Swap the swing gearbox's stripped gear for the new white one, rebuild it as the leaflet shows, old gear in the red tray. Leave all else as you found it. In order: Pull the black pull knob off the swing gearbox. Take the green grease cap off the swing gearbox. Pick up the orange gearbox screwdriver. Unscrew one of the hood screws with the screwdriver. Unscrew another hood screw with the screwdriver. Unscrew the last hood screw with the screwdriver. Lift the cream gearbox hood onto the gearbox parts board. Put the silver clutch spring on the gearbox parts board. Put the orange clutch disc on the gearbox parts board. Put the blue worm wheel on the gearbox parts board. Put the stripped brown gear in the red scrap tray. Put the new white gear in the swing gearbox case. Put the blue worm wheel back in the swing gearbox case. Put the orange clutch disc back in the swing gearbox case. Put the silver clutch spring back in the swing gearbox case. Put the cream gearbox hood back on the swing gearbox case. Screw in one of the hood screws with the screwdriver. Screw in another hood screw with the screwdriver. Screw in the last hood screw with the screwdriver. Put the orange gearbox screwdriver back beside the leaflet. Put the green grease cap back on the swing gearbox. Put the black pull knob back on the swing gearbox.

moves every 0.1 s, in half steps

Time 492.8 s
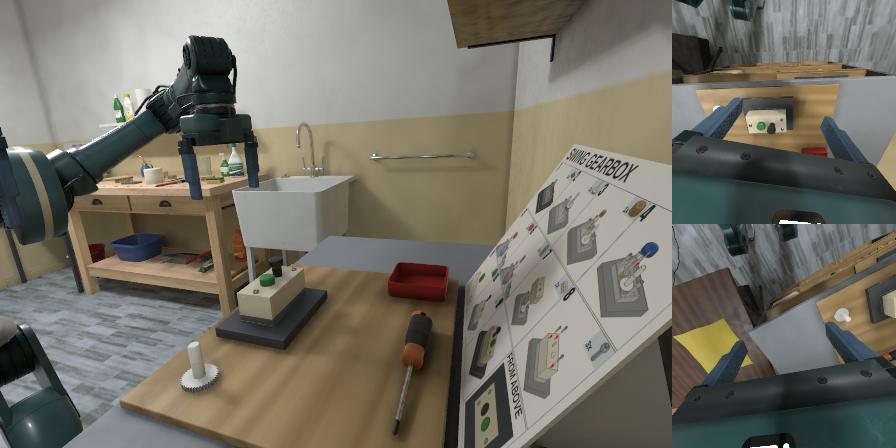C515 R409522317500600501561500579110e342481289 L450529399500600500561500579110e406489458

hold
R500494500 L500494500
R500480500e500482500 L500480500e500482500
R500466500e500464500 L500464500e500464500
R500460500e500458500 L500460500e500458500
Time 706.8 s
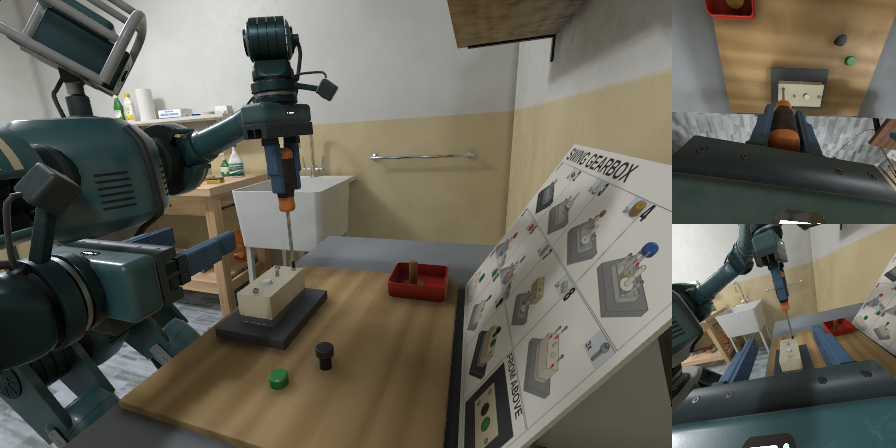C515 R459531340537500593593500463076e365519288 L478528385502600499449500414029e466490458

L502492502500424502500
L502490502502398502500e492482495
L500494504502388500500e492480497
L500496504500386500500
L500500504500388500500e494486501
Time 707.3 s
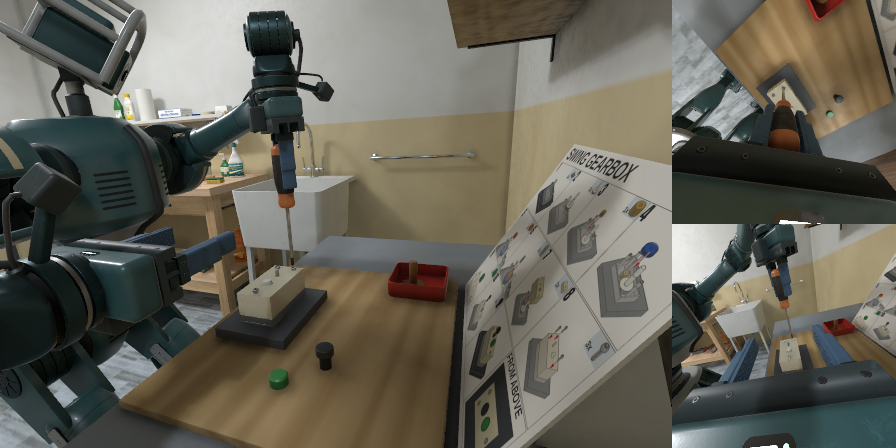C515 R459531340538500593593500462076e365519288 L479526386501600501543500410029e465487458

L500500502500388500500
L496498500500388500500e492484499
L496500502500386502500
L498500502500386502500e492482503
L498498502500386500500
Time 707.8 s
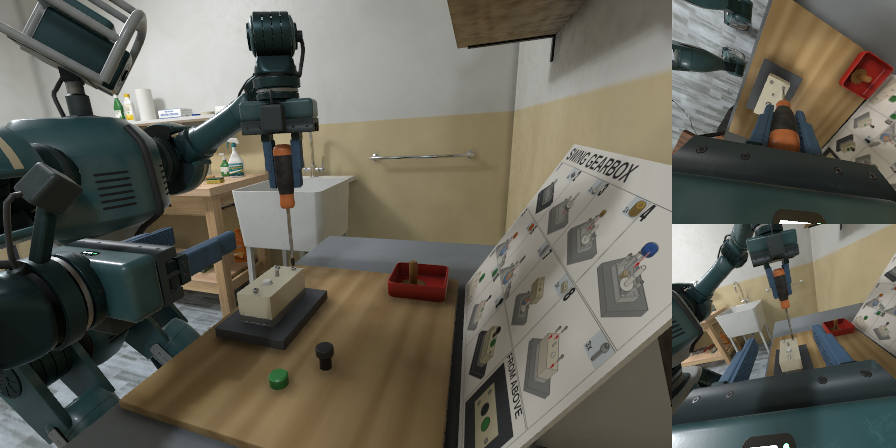C515 R459531340537500593593500463076e365519288 L478526387499600502600501496029e463482458

L496498500500388500500
L496500500500388500500e490482501
L498500498500388500500
L496498498500388500500e488480501
L498500498500386502500
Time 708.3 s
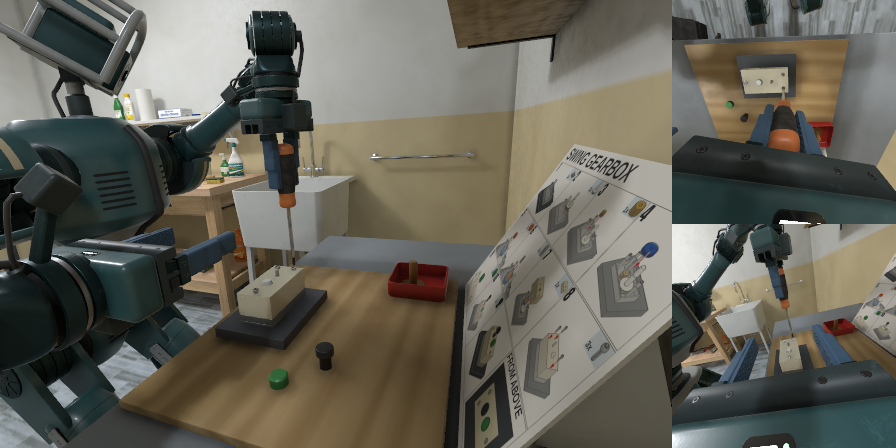C515 R459531340537500593593500463076e365519288 L477526386498600501551500586029e460477458

L498500498500386502500e486478501
L498500496500388500500
L498498496500388500500
L500498498500388500500e482476498
L502500498500388500500
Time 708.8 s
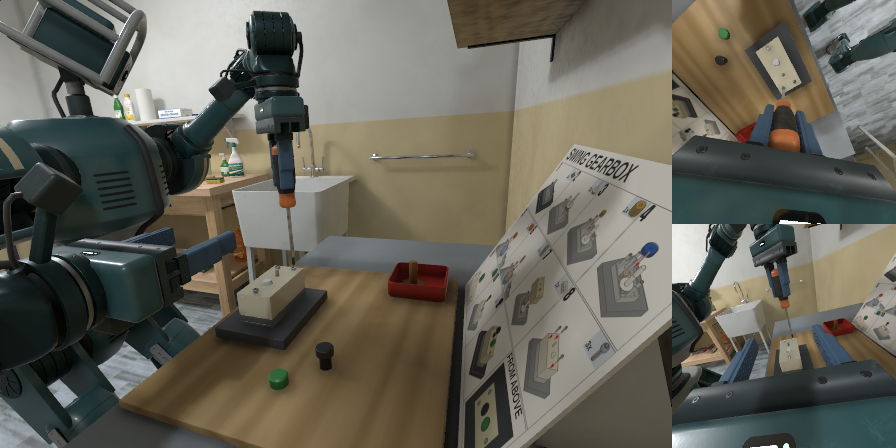C515 R459531340537500593593500463076e365519288 L477526385498600499449500586029e456471458

L502500496500386500500e478474494
L502504496500392500500
L502512498500422500500
L500518500500454500500
L502512500500480500500
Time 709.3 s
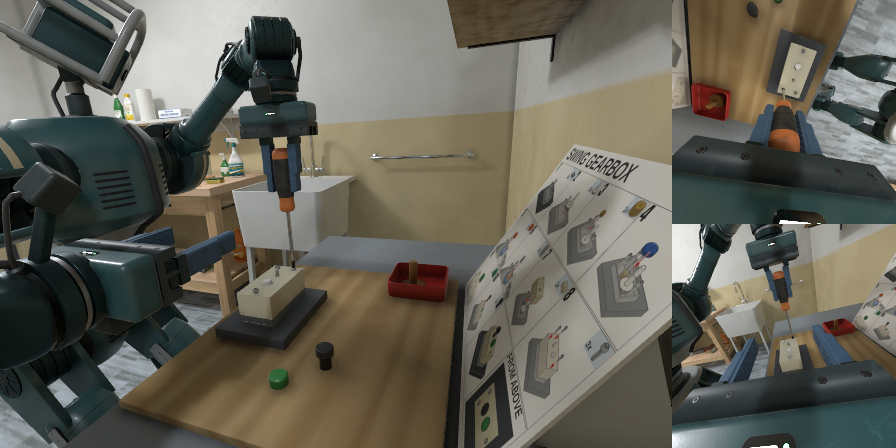C515 R459531340538500593593500462076e365519288 L478528385499600498404500529029e452467456

L500510500500494500500
hold
hold
L500510502500550500500e508510503
L498510502500598500500e517520507
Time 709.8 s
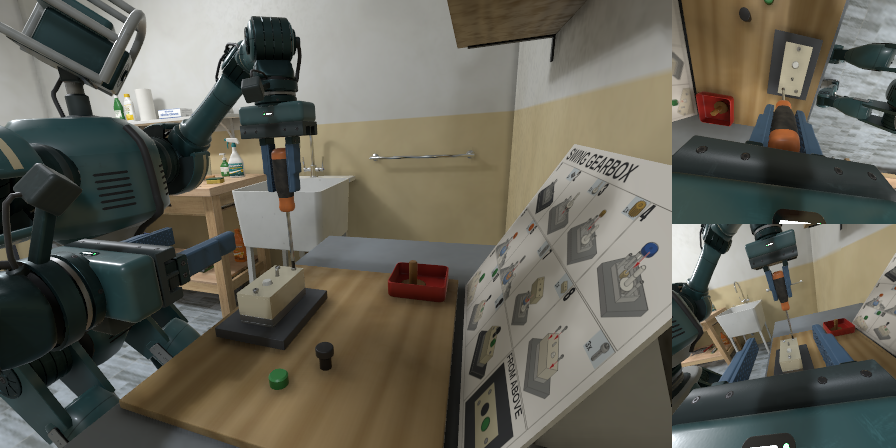C515 R458531340537500593593500463076e365519288 L477528385499600498414500550029e452468457

L500510502500612500500e523526510
L500510504500614500500e523526508
L502510504500614500500e523528508
L502510504500614500500e522528506
L502510502500614500500e520526504
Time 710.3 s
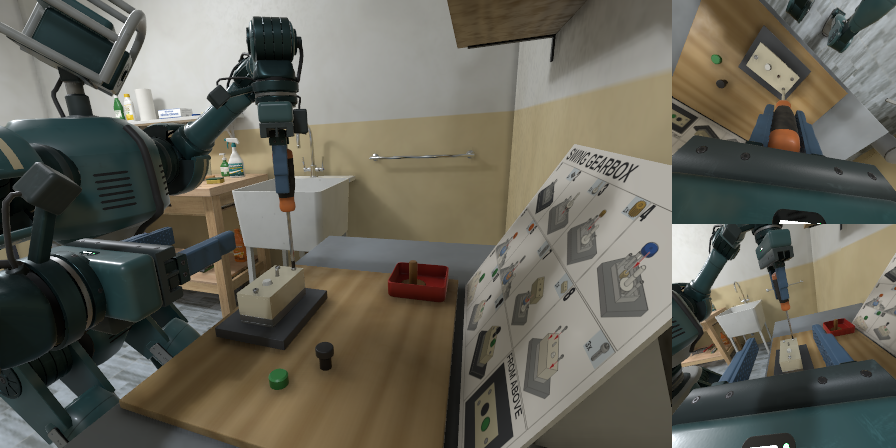C515 R459531340538500593593500462076e365519288 L477528386498600499502501600029e458474458

L502510502500614500500e518526502
L504510502500614500500e516526501
L504510502500614500500e514526501
L504510502500614500500e514524501
L506510501500614500500e514524501
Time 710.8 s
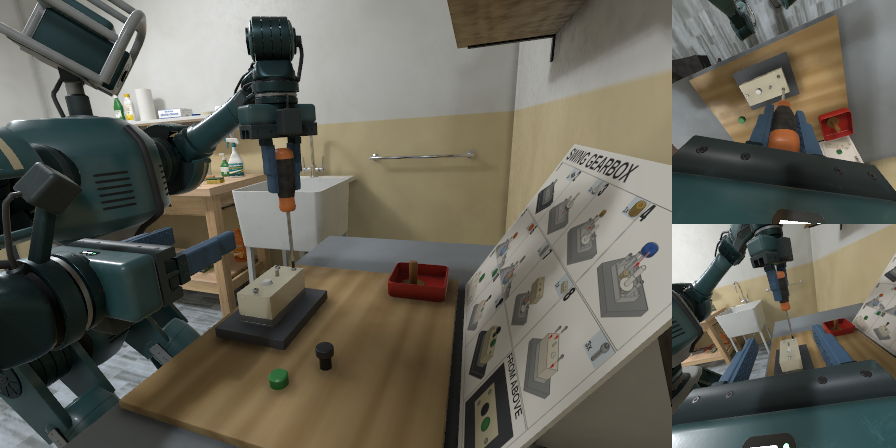C515 R459531340537500593593500463076e365519288 L477528387499600502588500547029e461479459

L506510501500616500500e512522499
L504510500500614500500e510520501
L504510498500614500500e510522501
L504512498500614500500e512522499
L504512498500614500500e512522501
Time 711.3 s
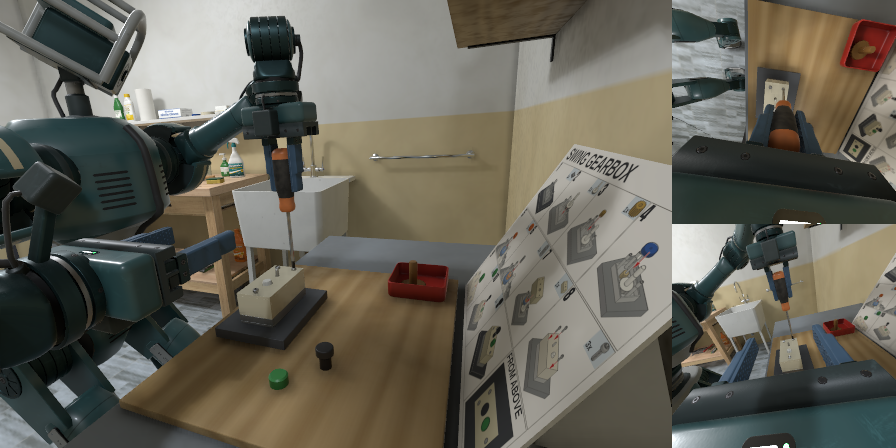C515 R459531340538500593593500462076e365519288 L478528386501600502584500445029e464484458

L504512498500614500500e510520501
L502512496500614502500e508520499
L502512496500614502500e508520499
L500512496500614500500e510522501
L500512496500614500500e510522501
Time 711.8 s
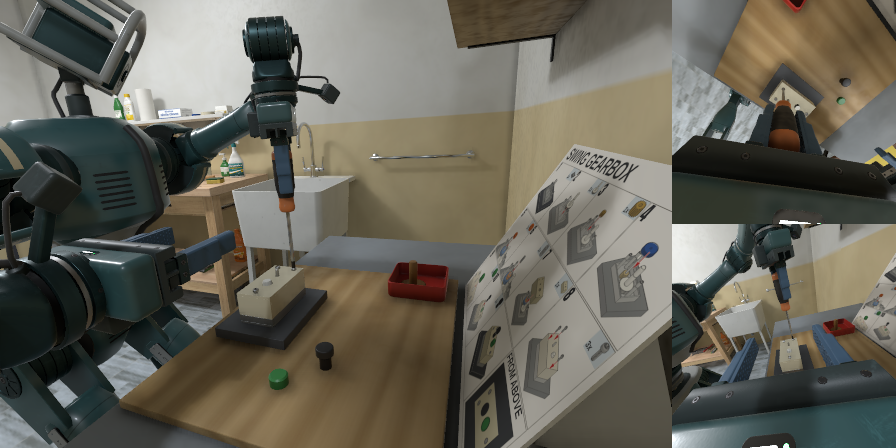C515 R459531340537500593593500462076e365519288 L479528385503600500493500400029e465488458

L500512498500614502500e508518501
L500510498500602502500
L500504500502540500500
L500496502502470500500
L502492504500422502500
